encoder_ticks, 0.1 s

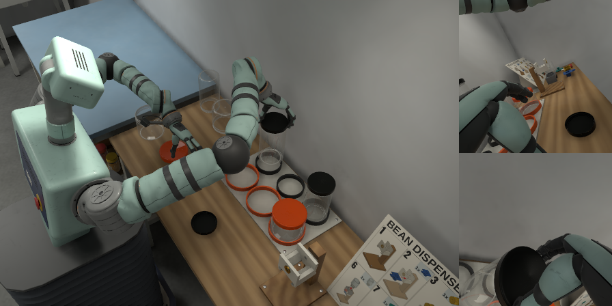R joints 114 46 -82 75 113 -117 127, 637 -152 274, -6 -2 -100, 79 -62 -4, 77, tips 12 -8 104, 18 82 105, 3 82 106. L joints 70 54 -62 124 92 -34 24, 381 -38 156, -21 -49 -85, -37 84 -40, 81, tips 13 18 99, 18 -97 100, 4 -97 101. Torso joints 189. Base. Camera 7 -872 1173, 37 57 -74, 84 -54 0
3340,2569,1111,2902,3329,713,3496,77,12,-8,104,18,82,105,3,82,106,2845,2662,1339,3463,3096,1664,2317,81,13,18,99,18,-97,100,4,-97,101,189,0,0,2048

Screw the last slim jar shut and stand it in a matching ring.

3313,2589,1110,2884,3301,732,3475,62,15,37,104,16,44,102,3,73,106,2894,2528,1285,3389,3037,1616,2332,81,14,19,99,18,-97,100,4,-97,101,190,0,0,2048
